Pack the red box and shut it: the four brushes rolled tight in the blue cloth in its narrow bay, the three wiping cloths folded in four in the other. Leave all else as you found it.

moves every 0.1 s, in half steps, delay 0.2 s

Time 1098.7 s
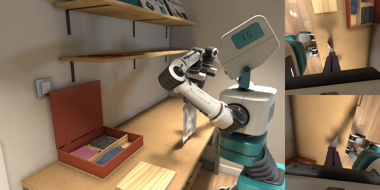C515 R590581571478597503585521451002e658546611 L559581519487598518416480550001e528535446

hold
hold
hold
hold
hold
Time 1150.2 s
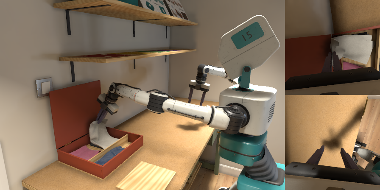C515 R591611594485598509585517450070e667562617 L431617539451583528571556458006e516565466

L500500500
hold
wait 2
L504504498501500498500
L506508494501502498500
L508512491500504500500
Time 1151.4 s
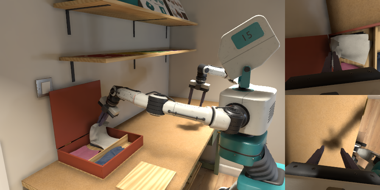C515 R591611594485598509585517450070e667562617 L434621537452582531569557456006e514566460

L515510488500502500500
L516512486500504500500
L516514486500504500500
L516512486500504500500
L516510486500504500500
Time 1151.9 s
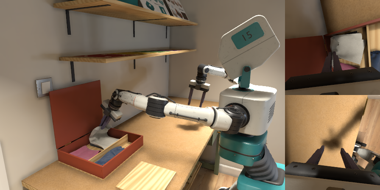C515 R591611594485598509585517450070e667562617 L438624534453582533567558454006e514566451

L516512486
L515514488501502498500
L514516490
L514516490499502497500
L515518488498502496500
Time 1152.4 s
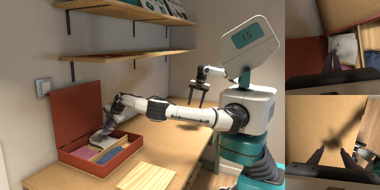C515 R591611594485599509585517450070e667562617 L442628530453582534566558452006e514567444

L515518488
L514518490497502498500
L514518490496502495500
L515520491495500492500
L515520488494500491500
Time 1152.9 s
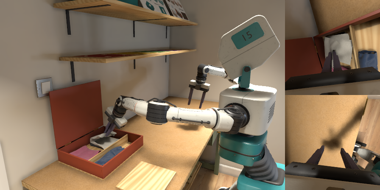C515 R591611594485598509585517450070e667562617 L446632527456583534566556450006e514568440

L514520490492500490500e500498507
L513520491492500490500e499498513
L509522494494500491500e499500513
L506520494495500492500
L504514498496500495500
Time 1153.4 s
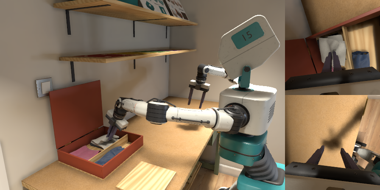C515 R591611594485598509585517450070e667562617 L449638524463588528571547447006e514568442

L501506498
hold
hold
hold
hold
L505498496500502500516
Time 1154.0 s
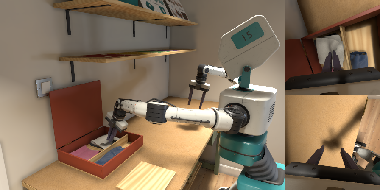C515 R591611594485598509585517450070e667562617 L450640524465590526572544446006e513569443

L509496494500502500523
L510490492498500499500
L513482491497500498522
L513476491
L511476493499500497504
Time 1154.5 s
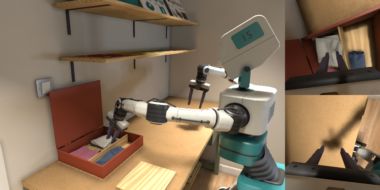C515 R591611594485599509585517450070e667562617 L452639522466590526572543445034e514568441

L510476492
L507476493499500497507
L504476490
L498476492498500499508
L495476490498498499500
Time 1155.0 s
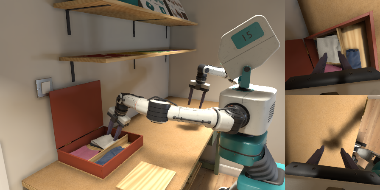C515 R591611594485598509585517450070e667562617 L454632520467591525572541445045e514566439

L494476491500498500507
L493476489500498500500
L491476487500498500508
L490476489
L492478490500498500507
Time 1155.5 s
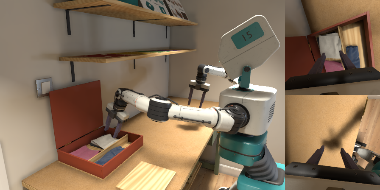C515 R591611594485598509585517450070e667562617 L453625517467591524573541446068e515564437

L492478490e503488499
L493478489500498500504e503486499
L495480492
L496486495
L497492498
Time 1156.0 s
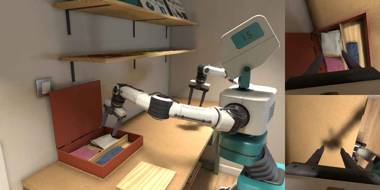C515 R591611594485598509585517450070e667562617 L451619514467591524574541447079e516562437

L498498499
hold
hold
L502494504497504505500
L507486507495508511496
L513478513493512519500
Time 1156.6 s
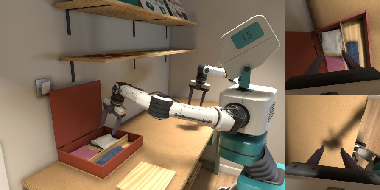C515 R591611594485598509585517450070e667562617 L450618514467591524574541447079e516561437

L515472517491516522496
L516468520489518524500
L516470520489518524496
L514470519491518525500
L514468519491518525496
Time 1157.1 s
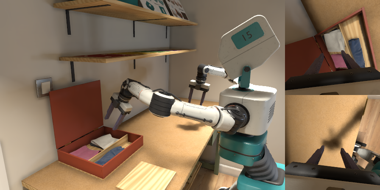C515 R591611594485599509585517450070e667562617 L454611518453585522557549434075e517558435

L516468520489518524500e507482497
L518468521489518524496e507480500
L514468523488516526500
L507468526486514526496
L501468532482510524500
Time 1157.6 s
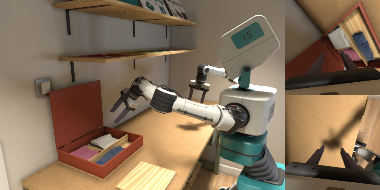C515 R591611594485599509585517450070e667562617 L458602523437574525532553421067e519554434

L497468534481506526495
L496466533481504526500
L496466533481504526500
L496466536481504526500e510474551
L496468536481504526496e513476551
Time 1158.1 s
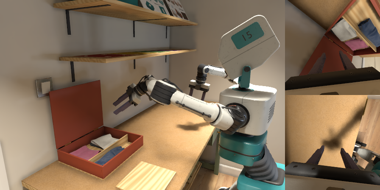C515 R591611594485599509585517450070e667562617 L458593532423560518513544411058e519549444

L497466534483504527500e512482548
L496468536481506526500e512486548
L493466538479504525500
L489468540479502525497
L483472546479498522500
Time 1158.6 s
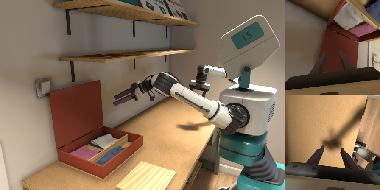C515 R591611594485598509585517450070e667562617 L457584542410542513500529404054e523543458

L474474548478496519500
L470474552478496519500
L471476550478496519500
L478480543480496516500e517530563
L485484531486498510500e511526542
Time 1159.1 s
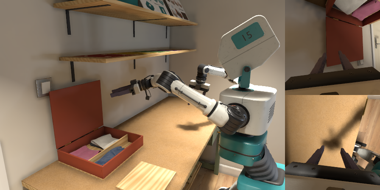C515 R591611594485598509585517450070e667562617 L451576555403526503499509400051e527544477

L491492514494500506500
hold
hold
hold
hold
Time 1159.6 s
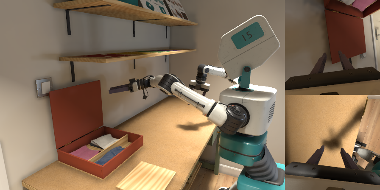C515 R591611594485598509585517450070e667562617 L448573560402519500500500400051e530549488

L497500501
L493500500
L490502501
L488504500
L488502500
L488502500
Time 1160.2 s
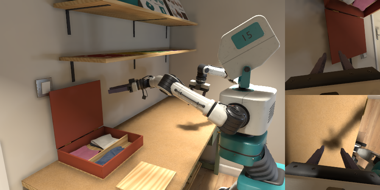C515 R591611594485598509585517450070e667562617 L447574560402519500500500400051e530550488

L490502501
L490502501
L488502500
L488502500
L488502500
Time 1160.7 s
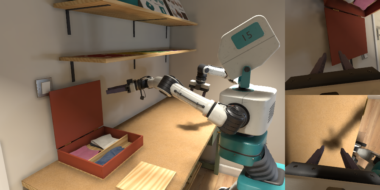C515 R591611594485598509585517450070e667562617 L444574560402519500500500400051e530551488

L490502501
L490502501
L488502500
L488502500
L490502501
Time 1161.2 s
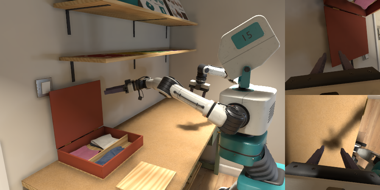C515 R591611594485598509585517450070e667562617 L441575560402519500500500400051e529553489

L490502501
L488502500
L488502500
L488502500
L488502500
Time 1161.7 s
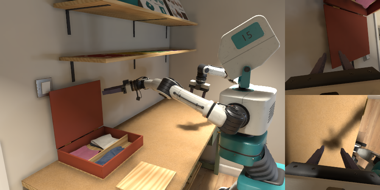C515 R591611594485598509585517450070e667562617 L438575560402519500500500400051e529555490

L488502500
L490502501
L488502500
L488502500
L488502500
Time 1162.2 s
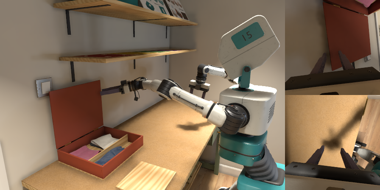C515 R591611594485598509585517450070e667562617 L435576560402519500500500400051e529557491

L490502501
L490502501
L490502501
hold
hold
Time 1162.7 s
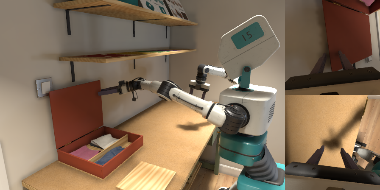C515 R591611594485598509585517450070e667562617 L431576560402519500500500400051e529559492

hold
hold
hold
L499500497
L497500493
L495500492
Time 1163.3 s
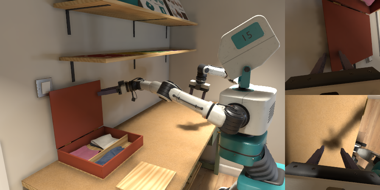C515 R591611594485598509585517450070e667562617 L431577560402519500500500400051e529559492

L495500492
L496500491499500502500e490504486
L499500490
L502502489501500503500
L507498493502500504500
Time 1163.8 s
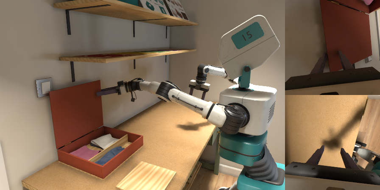C515 R591610594485598509585517450070e667562617 L430577558402518500500500400051e528559490

L509500494504500505500
L509500494504500505500
L509500494501500506500
L509500494501500506500
L509500494504500505500
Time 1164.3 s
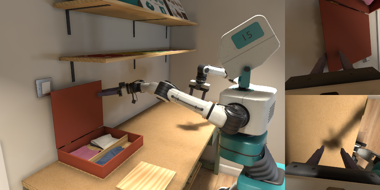C515 R591611594485599509585517450070e667562617 L432577556401514501499502400051e526558486

L509500494504500505500
L509500494504500505500
L509500494502498504500
L509500494501498506500
L510502495503500507500
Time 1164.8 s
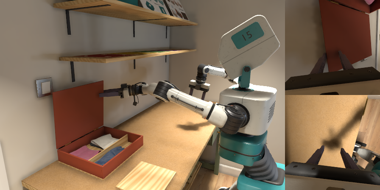C515 R591611594485599509585517450070e667562617 L435577555400510502499505400051e524557483

L510502495504500505500
L509502494502500504500
L509502494502500504500
L509502494502500504500
L508502495504500505500
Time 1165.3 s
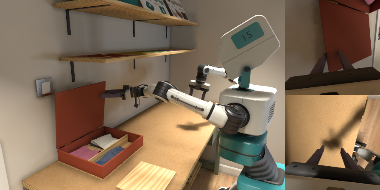C515 R591611594485598509585517450070e667562617 L437577553400505502499508400051e524557481

L510502495503500507500e493512493
L510502495501500506500
L509502494502500504500
L508500495502500504500
L507500497502500504500
